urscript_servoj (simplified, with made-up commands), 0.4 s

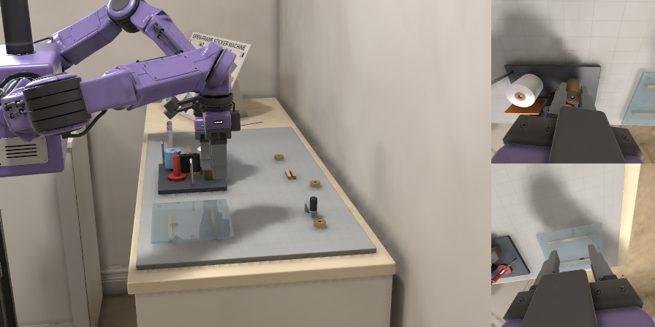R joints 138 73 50 113 -39 -111 78, 443 -342 144, 0 0 -100, -10 -99 0, 58. L joints 125 -8 52 81 -23 -73 69, 464 -85 67, 0 0 -100, -27 -96 0, 26. Torso joints 672. Base. Camera 230 -1585 574, 20 93 -32, 98 -22 -2
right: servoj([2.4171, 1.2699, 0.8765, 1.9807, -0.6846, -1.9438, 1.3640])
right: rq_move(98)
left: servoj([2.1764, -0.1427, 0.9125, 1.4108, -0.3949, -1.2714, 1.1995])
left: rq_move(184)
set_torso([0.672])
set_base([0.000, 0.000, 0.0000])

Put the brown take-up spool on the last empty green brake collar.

right: servoj([2.4178, 1.2707, 0.8763, 1.9815, -0.6844, -1.9446, 1.3645])
left: rq_move(151)
